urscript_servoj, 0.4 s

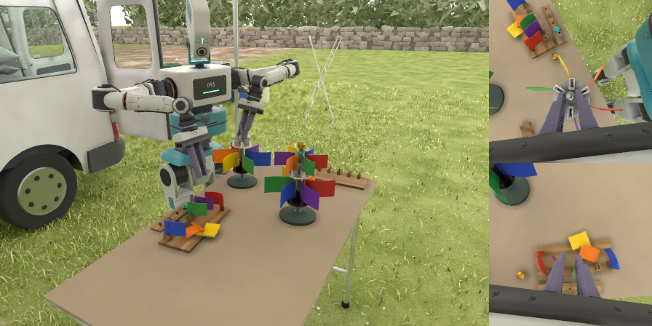R joints 109 71 -109 111 -95 73 36, 487 -349 998, 29 2 -96, 8 -100 0, 20. L joints 105 41 -99 128 -77 59 -9, 325 26 1024, -3 -42 -91, -100 5 1, 23. Torso joints 402. Base. Camera 1439 -1085 1527, -65 66 -38, 71 70 -1
servoj([1.9048, 1.2353, -1.9057, 1.9344, -1.6506, 1.2699, 0.6277]) # right
rq_move(215) # right
servoj([1.8261, 0.7230, -1.7218, 2.2355, -1.3376, 1.0376, -0.1488]) # left
rq_move(210) # left
set_torso([0.402])
set_base([0.000, 0.000, 0.0000])

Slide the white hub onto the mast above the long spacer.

servoj([1.8088, 0.7209, -1.7368, 2.2397, -1.3690, 1.0244, -0.1424]) # left
rq_move(180) # left
set_base([0.000, 0.000, -0.0003])
